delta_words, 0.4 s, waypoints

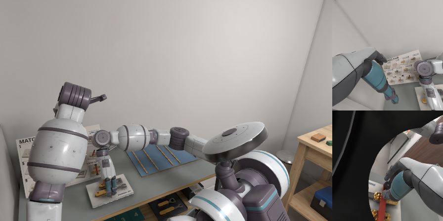R -249 809 861, 0 100 -1, 33 0 -95, 35, tips 21 30 153, 34 86 155, 9 86 155. L -366 434 793, -11 97 23, 71 24 -67, 119, tips 22 14 152, 30 -130 154, 6 -130 154. Base. Camera 884, 1 40 92, 100 -3 0

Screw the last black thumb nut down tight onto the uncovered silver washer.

R right 0 tipaway 0 close 13t501507500i500493500m500493500 L right 0 B500500500
